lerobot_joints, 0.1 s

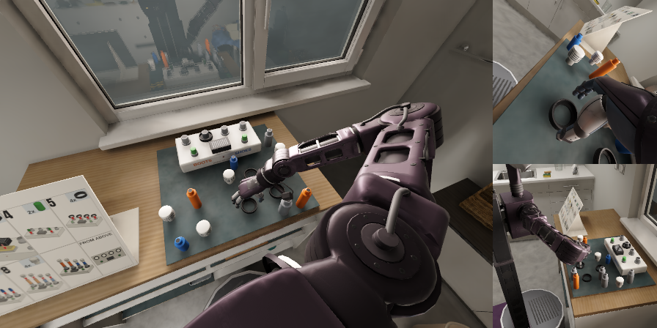R joints 85 82 -124 127 79 -24 -25, 333 -222 45, 0 1 -100, 44 90 0, 69, tips 12 -1 104, 20 80 105, 5 81 105, -8 33 56, -17 33 50. Torso joints 659. Base. Head -37 51. Camera 132 -57 594, 49 -37 -79, -60 -80 0
{"j1.pos": 84.9, "j2.pos": 82.4, "j3.pos": -124.2, "j4.pos": 127.2, "j5.pos": 79.2, "j6.pos": -24.4, "j7.pos": -24.7, "grip.pos": 85, "thumb_x.pos": 12.5, "thumb_y.pos": -0.6, "thumb_z.pos": 104.2, "index_x.pos": 19.8, "index_y.pos": 79.6, "index_z.pos": 105.3, "middle_x.pos": 5.2, "middle_y.pos": 81.4, "middle_z.pos": 105.3, "ring_x.pos": -8.1, "ring_y.pos": 33.4, "ring_z.pos": 55.8, "little_x.pos": -17.5, "little_y.pos": 32.5, "little_z.pos": 50.3, "t1.pos": 659.0, "forward.pos": 0.0, "left.pos": 0.0, "turn_left.pos": 0.0, "pan.pos": -36.9, "tilt.pos": 51.3}

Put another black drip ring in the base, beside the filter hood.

{"j1.pos": 80.9, "j2.pos": 81.0, "j3.pos": -122.9, "j4.pos": 125.2, "j5.pos": 77.5, "j6.pos": -22.0, "j7.pos": -24.4, "grip.pos": 72, "thumb_x.pos": 12.5, "thumb_y.pos": 6.4, "thumb_z.pos": 104.2, "index_x.pos": 19.9, "index_y.pos": 74.6, "index_z.pos": 105.3, "middle_x.pos": 5.2, "middle_y.pos": 76.4, "middle_z.pos": 105.3, "ring_x.pos": -8.2, "ring_y.pos": 33.5, "ring_z.pos": 55.8, "little_x.pos": -17.2, "little_y.pos": 32.4, "little_z.pos": 50.3, "t1.pos": 658.3, "forward.pos": 0.1, "left.pos": 0.0, "turn_left.pos": 0.0, "pan.pos": -36.9, "tilt.pos": 51.3}
